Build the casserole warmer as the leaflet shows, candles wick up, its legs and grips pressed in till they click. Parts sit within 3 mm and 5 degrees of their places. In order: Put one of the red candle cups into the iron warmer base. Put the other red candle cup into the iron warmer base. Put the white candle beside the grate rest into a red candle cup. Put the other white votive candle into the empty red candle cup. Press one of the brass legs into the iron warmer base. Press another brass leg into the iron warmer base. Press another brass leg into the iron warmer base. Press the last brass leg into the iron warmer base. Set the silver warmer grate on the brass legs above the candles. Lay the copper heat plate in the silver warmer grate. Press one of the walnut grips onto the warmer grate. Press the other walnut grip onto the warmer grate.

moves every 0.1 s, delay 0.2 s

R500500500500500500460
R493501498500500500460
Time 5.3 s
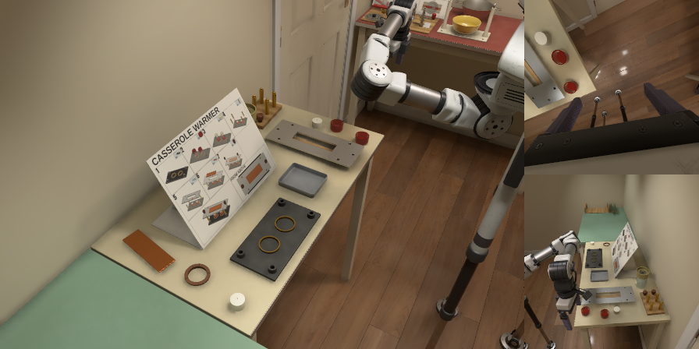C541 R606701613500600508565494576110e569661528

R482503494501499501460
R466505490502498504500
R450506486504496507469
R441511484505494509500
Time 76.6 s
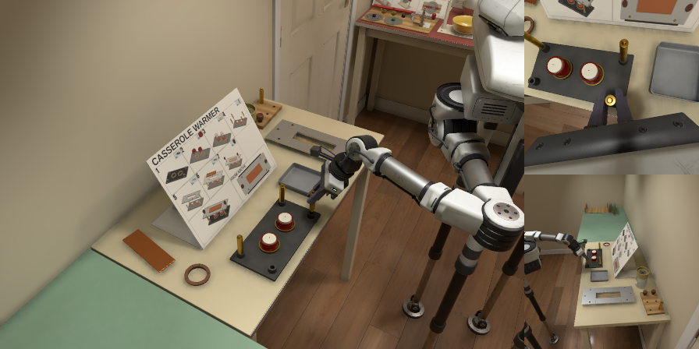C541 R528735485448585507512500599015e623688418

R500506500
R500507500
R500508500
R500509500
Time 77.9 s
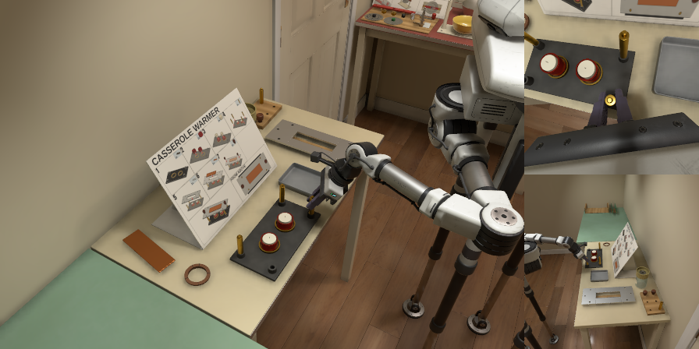C541 R528739485447585507512500599015e623691418

R501499500500500500500
hold
hold
hold
R500500500
hold
hold
hold
R500500500500500500521
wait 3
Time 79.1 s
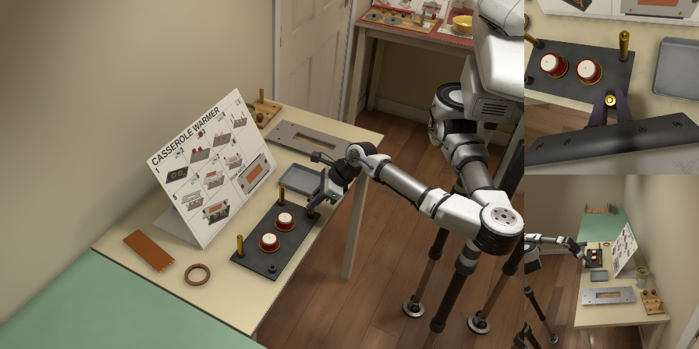C541 R528739485447585507512500599015e623691418

hold
hold
hold
R500492500
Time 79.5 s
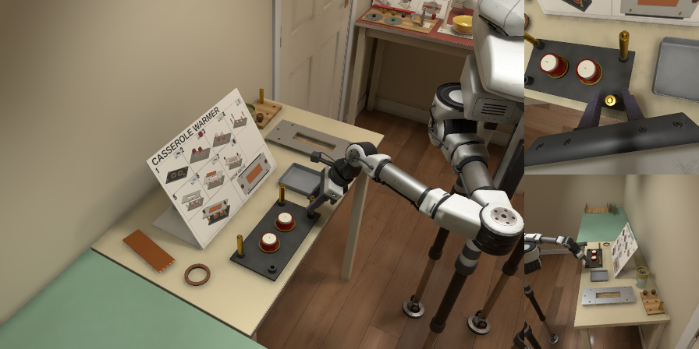C541 R528739485447585507512500599036e623691418

R501480501
R498468510500502500500
R494459525500504500500
R490460541500507499500
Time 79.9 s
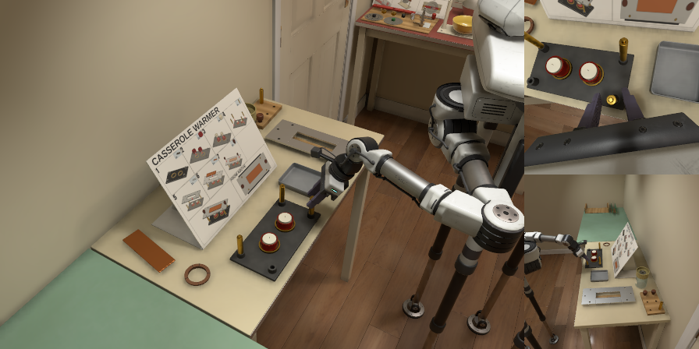C541 R528729488447585508514500599036e622687418

R487469555500510499500
R485480562500512499500
R486487565500513499500
R486491566500513499500
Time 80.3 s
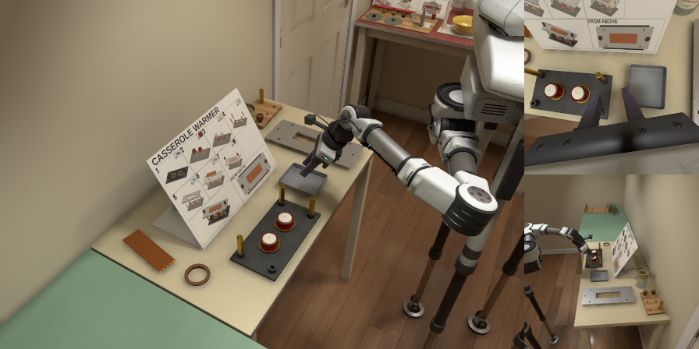C541 R523718508450586514526500596036e598676423

R486494566500513499500
R485497566500514499500
R485499566499514499500
R485501566499513500500
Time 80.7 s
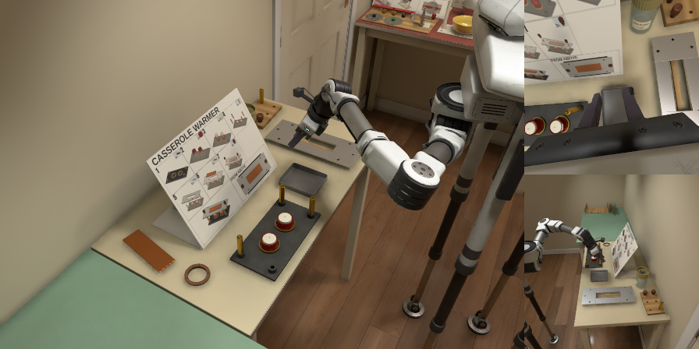C541 R516715536456587523545499589036e571671438

R485503565500513500500
R485504565500513499500
R485505565500513499500
R485506565499514500500
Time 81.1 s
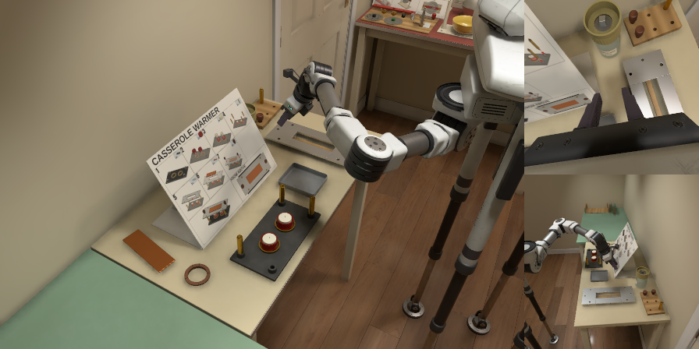C541 R510716565462588530561500579036e552670460

R485507565499514500500
R485507565500513500500
R485509564500513500500
R485510563499513500500
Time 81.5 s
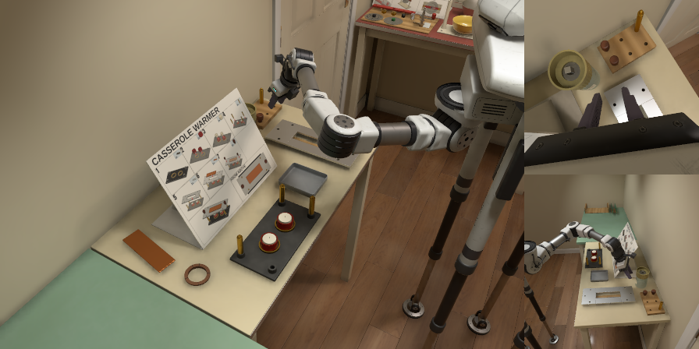C541 R503719593470589535576500565036e540672484

R485511563499513500500
R484511564500512500500
R484512563500511500500
R486514555500508500500
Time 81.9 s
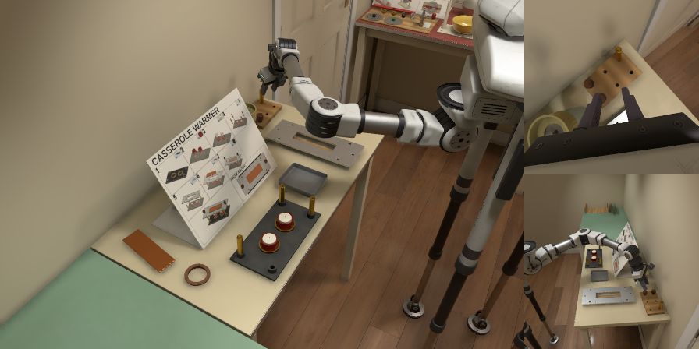C541 R497723620479590538587500549036e536677512

R488513544
R491510527500501501500
R494506512
R496503502
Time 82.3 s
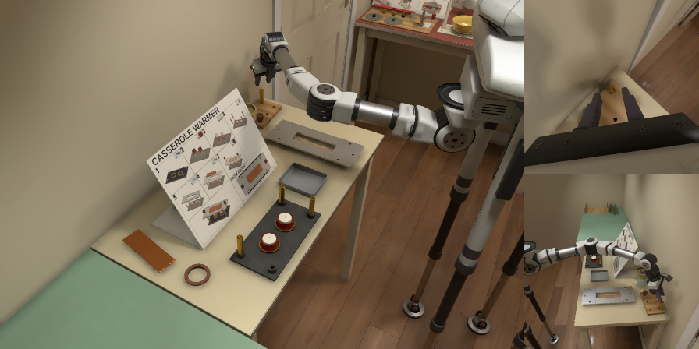C541 R493729640482590539591499542036e539681534

hold
R499501499
hold
hold
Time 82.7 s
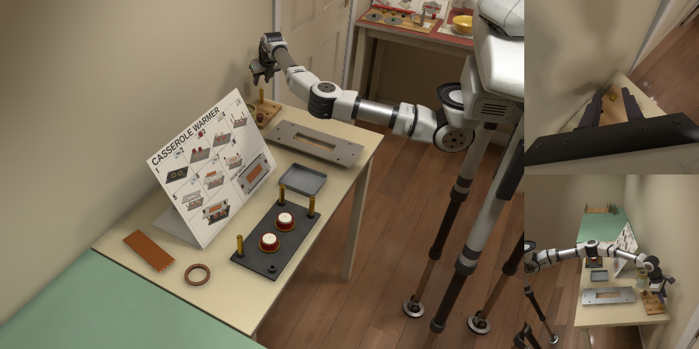C541 R492729640482590539590500543036e540681535

hold
R499507500
R499514500
R500521500
R500524500
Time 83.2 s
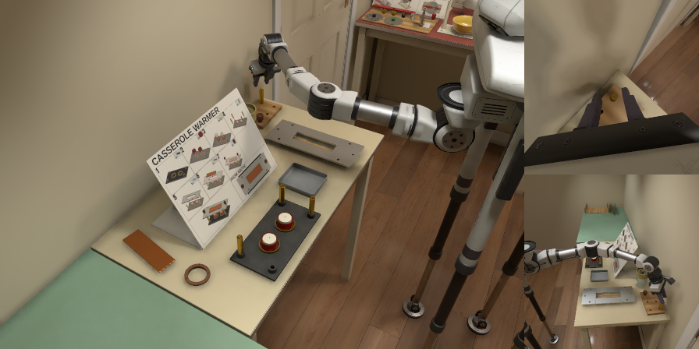C541 R492733640482590539590500543036e540683535

R499521500
R499516500
R500511500
R500509500
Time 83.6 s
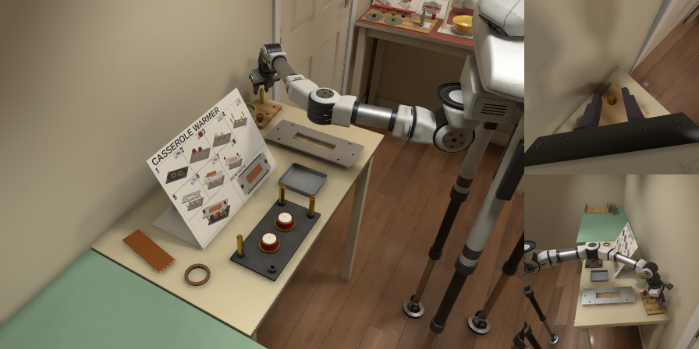C541 R492741640482590539590500543036e539687535

hold
R500502500
hold
hold
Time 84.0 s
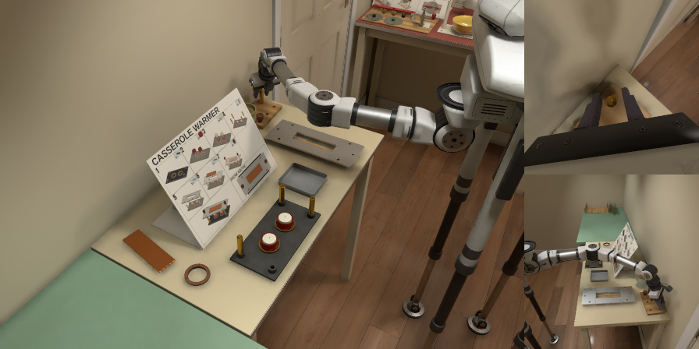C541 R492743640482590539590500543036e539688535

R500500499500499500464
hold
R500500500500500500500
hold
hold
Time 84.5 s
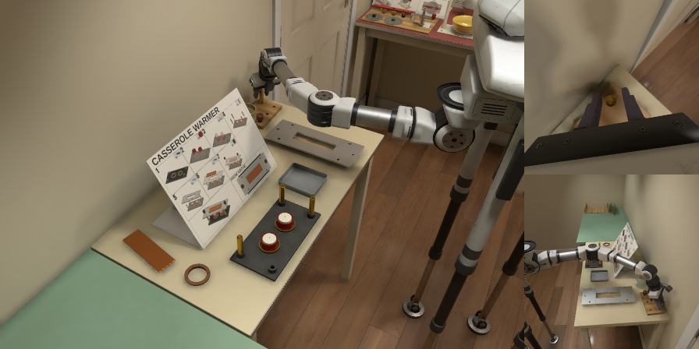C541 R492743640481590539590500543034e539688535

hold
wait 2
R500498500
R500488500
R501474499500501500500
